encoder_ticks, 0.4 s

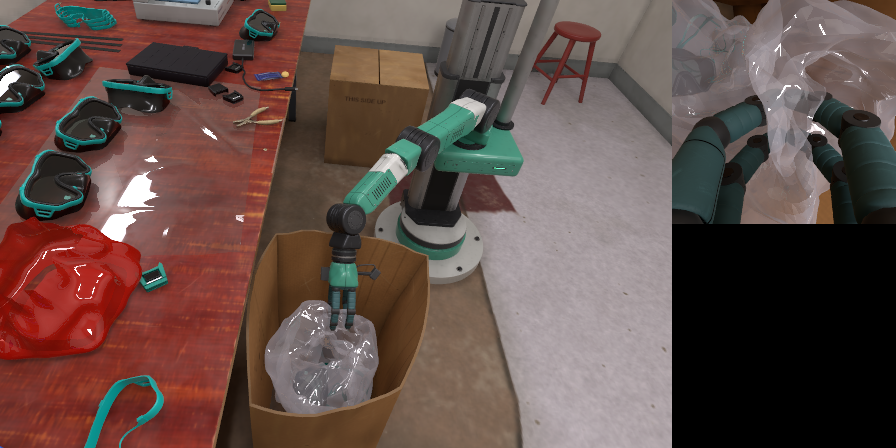R joints 38 79 29 35 45 -64, 765 -416 484, 64 2 -76, 76 11 64, 0, tips 18 -6 148, 18 7 146, -18 9 148, -18 -5 148. Torso joints 402. Camera 1338 -478 1373, -72 3 -70, -3 100 8
2478,2942,2378,2450,2561,1320,0,18,-6,148,18,7,146,-18,9,148,-18,-5,148,402

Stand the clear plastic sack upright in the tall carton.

2479,2939,2386,2459,2557,1284,0,19,20,133,18,-25,126,-18,-26,126,-18,31,125,402
